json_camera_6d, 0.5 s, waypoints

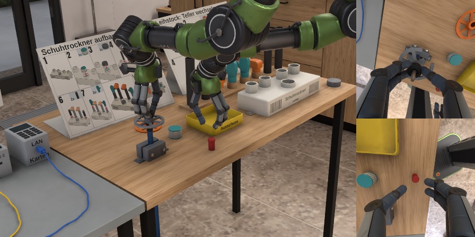R 90 6 1438, 13 91 38, 78 15 -61, 36, tips 0 -27 146, 12 26 147, -12 26 147. L -82 -20 1404, 0 95 32, 50 -28 82, 18, tips 0 18 144, 12 -16 146, -12 -18 146. Base. Camera 685, -5 -91 -41
{"right": {"position": [0.090, 0.006, 1.438], "rotation": [0.615, -0.376, 0.693, 0.778, 0.149, -0.610], "gripper": 0.036, "thumb": [0.000, -0.027, 0.146], "index": [0.012, 0.026, 0.147], "middle": [-0.012, 0.026, 0.147]}, "left": {"position": [-0.082, -0.020, 1.404], "rotation": [-0.866, -0.161, 0.473, 0.500, -0.282, 0.819], "gripper": 0.018, "thumb": [0.000, 0.018, 0.144], "index": [0.012, -0.016, 0.146], "middle": [-0.012, -0.018, 0.146]}, "base": [0.000, 0.000, 0.000]}

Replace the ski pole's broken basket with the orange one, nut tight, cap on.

{"right": {"position": [0.090, 0.006, 1.437], "rotation": [0.616, -0.373, 0.693, 0.778, 0.148, -0.611], "gripper": 0.036, "thumb": [0.000, -0.027, 0.146], "index": [0.012, 0.026, 0.147], "middle": [-0.012, 0.026, 0.147]}, "left": {"position": [-0.082, -0.021, 1.403], "rotation": [-0.998, 0.060, -0.019, -0.038, -0.331, 0.943], "gripper": 0.003, "thumb": [0.000, -0.018, 0.123], "index": [0.012, 0.011, 0.132], "middle": [-0.012, 0.012, 0.131]}, "base": [0.000, 0.000, 0.001]}
